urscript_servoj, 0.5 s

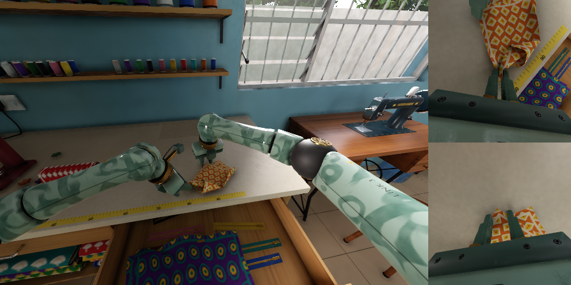R joints 96 12 -83 64 100 -95 66, 674 -61 164, 24 6 -97, 26 -97 0, 29. L joints 85 31 -76 105 90 -80 35, 554 24 172, 26 -43 -86, -86 -50 0, 8. Torso joints 196. Base. Head -10 35. Camera 219 -15 586, 81 -14 -57, -17 -98 0
servoj([1.6783, 0.2158, -1.4484, 1.1216, 1.7414, -1.6568, 1.1463]) # right
rq_move(187) # right
servoj([1.4813, 0.5346, -1.3261, 1.8351, 1.5779, -1.4039, 0.6133]) # left
rq_move(237) # left
set_torso([0.196])
set_base([0.000, 0.000, 0.0000])
set_head([-0.1742, 0.6116])

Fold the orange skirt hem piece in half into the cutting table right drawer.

servoj([1.6678, 0.2103, -1.4497, 1.1098, 1.7266, -1.6437, 1.1361]) # right
rq_move(239) # left
set_head([-0.1760, 0.6116])
